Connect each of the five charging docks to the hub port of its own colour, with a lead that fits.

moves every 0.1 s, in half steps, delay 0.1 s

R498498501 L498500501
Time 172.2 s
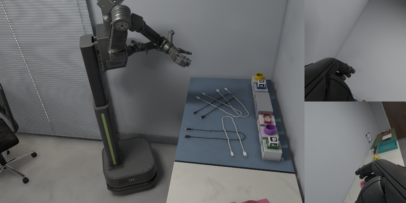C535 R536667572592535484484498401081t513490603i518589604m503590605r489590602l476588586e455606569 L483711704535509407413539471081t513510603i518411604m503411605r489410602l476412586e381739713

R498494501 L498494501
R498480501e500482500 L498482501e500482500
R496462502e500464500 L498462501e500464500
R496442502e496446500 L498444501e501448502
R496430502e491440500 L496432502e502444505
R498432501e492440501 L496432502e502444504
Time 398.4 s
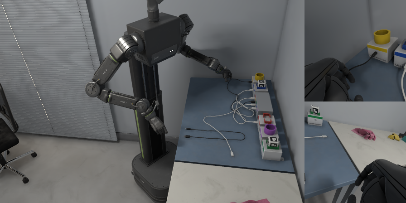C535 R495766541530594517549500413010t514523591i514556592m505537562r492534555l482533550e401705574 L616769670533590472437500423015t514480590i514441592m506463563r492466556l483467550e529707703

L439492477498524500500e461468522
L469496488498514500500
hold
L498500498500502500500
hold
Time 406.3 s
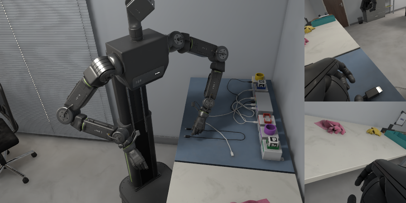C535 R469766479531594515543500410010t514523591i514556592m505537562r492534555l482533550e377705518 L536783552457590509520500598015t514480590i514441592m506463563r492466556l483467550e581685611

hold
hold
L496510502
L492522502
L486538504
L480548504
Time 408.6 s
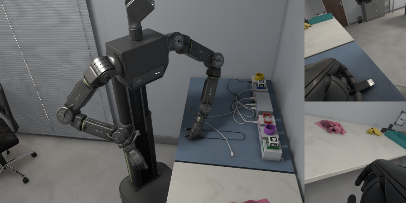C535 R469766479531594515544500410010t514523591i514556592m505537562r492534555l482533550e377705518 L532793553457590509520500598006t515475590i515450592m506463562r492466555l483467550e575694610

Lm500500497
Lt500492497i501508497m500500497r500500498l501500498
Lr500500498
Lm500500497r500500498l501500498
hold
Lt501492497m500500498r500500498l500500498
Lm500500498r499500498
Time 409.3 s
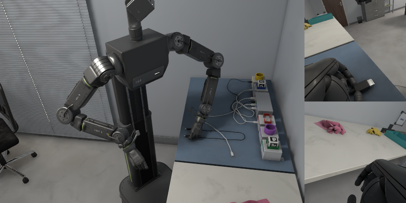C535 R469766479531594515544500410010t514523591i514556592m505537562r492534555l482533550e377705518 L532793553457590508520500598006t515475590i515450591m506463556r492466551l483467546e575694610

L500486502t501488495i502511494m500500498r499500498
L500464502t501487494i502512493m500500498r500499498l500499499
L502444504500490500500t501488495i502512494m500499498
L506434510500474500500t500492497i500508496l500499499
L510436516500460500500t501494498i497507497r499499499
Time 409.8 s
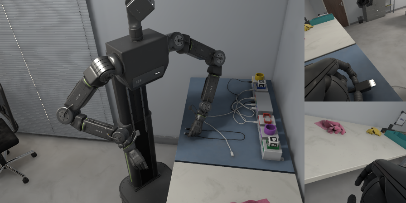C535 R469766479531594515544500410010t514523591i514556592m505537562r492534555l482533550e377705518 L533787553457590507515500599005t515474590i516450592m506462553r492466548l482466544e578689613

L516440526500452500500t501493497i500508496l500499499
L522448532500450500500t502491496i502509495
L528456538498450500500t501489495i502510494r500499499l500499500
L534466542498450500500t501488494i502512493
L538474546500448498500t502487493i503513492
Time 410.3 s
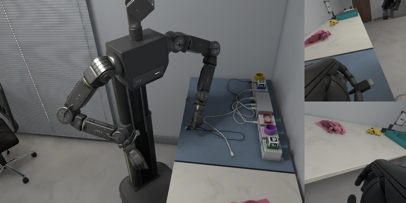C535 R469766479531594515544500410010t514523591i514556592m505537562r492534555l482533550e377705518 L536777558456590493486500599006t515474591i515450592m506462552r491464547l482465543e573684628

L542482550500448498500t502486493
L542488552500446498500
L544492554500446498500t501486493
L544496556500446498500
L542498556500446498500
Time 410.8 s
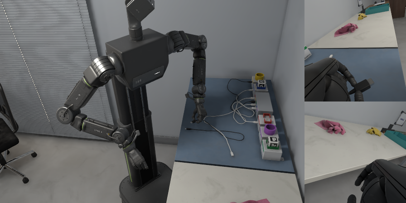C535 R469766479531594515544500410010t514523591i514556592m505537562r492534555l482533550e377705518 L545773567462590477449500586006t516474590i515450592m506462552r491464547l482465543e553681648

L542498554500446498500
L542498552502446498500
L542498550502448498500
L542500548500448500500
L544500546500448500500
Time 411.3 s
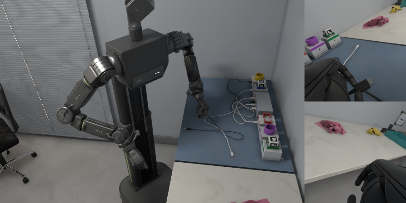C535 R469766479531594515544500410010t514523591i514556592m505537562r492534555l482533550e377705518 L553773576472590467425500566006t516474590i515450592m506462552r491464547l482465543e538680656

L546500544500446500500e424510510
L546500544500446498500t500488495i502512493e434510506
L546498540500446498500t501487494i503513492e440512502
L548498538500448498500t501486493e446514498
L550498536500448500500i503514491
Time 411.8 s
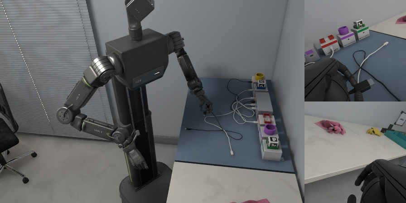C535 R469766479531594515544500410010t514523591i514556592m505537562r492534555l482533550e377705518 L563773585485590459406501535006t516474591i515450592m506462552r491464547l482465543e524682658

L550500534500448500500
L552500530500448500500t501488495i503512493
L552498528502448498500t501487494i503513492
L554498526502448498500t501488495i503512493
L554498524502448500500t501487494i503513492
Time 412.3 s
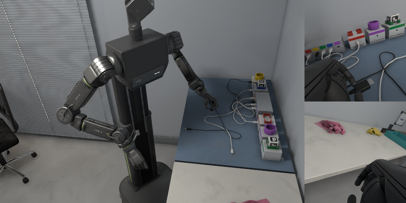C535 R469766479531594515544500410010t514523591i514556592m505537562r492534555l482533550e377705518 L573772591501590456400501500006t516474591i515450592m506462552r491464547l482465543e516686657

L556500522500448500500t501486493i503514491
L556500520500448500500t501488495i503512493e494538476
L556502518500448500500t501487494i503513492e498544472
L558502516500448500500t500491496i502509494e502546468
L560504514502448498500t500494497i502507496e504552462
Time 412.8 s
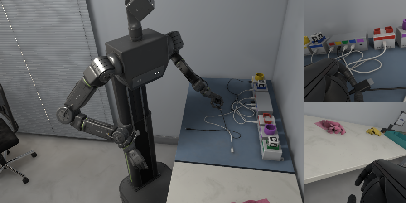C535 R469766479531594515544500410010t514523591i514556592m505537562r492534555l482533550e377705518 L585772595516590459406500465006t516474591i515450592m506462552r491464547l482465543e513692653

L558504512502448500500t500493497i502508495
L560506508502448500500t500491496i501510494
L560506506500448500500t500490496i501511494
L560508504500448500500t501491497i502509495
L560510500500448500500t501489496i502511494e528562434
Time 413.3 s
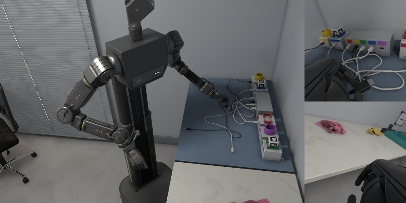C535 R469766479531594515544500410010t514523591i514556592m505537562r492534555l482533550e377705518 L599774598530590468427500432006t515474591i515450592m506462552r491464547l482465543e516706642

L560512496502448500500t501488495i503512493e534560428
L560514492502448500500t500490495i502511493e540558420
L558514490502448500500t501488495i503512493e544554414
L558516488500448500500t501487494i503513492e548548410
L560516486500448498500t501486493i503514491e552546402
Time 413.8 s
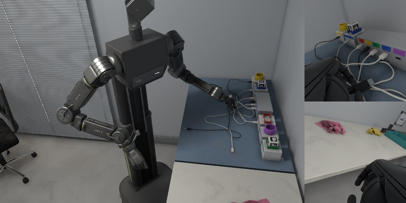C535 R469766479531594515543500410010t514523591i514556592m505537562r492534555l482533550e377705518 L610776597538590480452501412006t515474591i515450592m506462552r491464547l482465543e522715630

L564520486500448498500e554542388
L570524484502458500500e560532388
L576528482500472500500e570516404
L572530482
L562526486500496500500
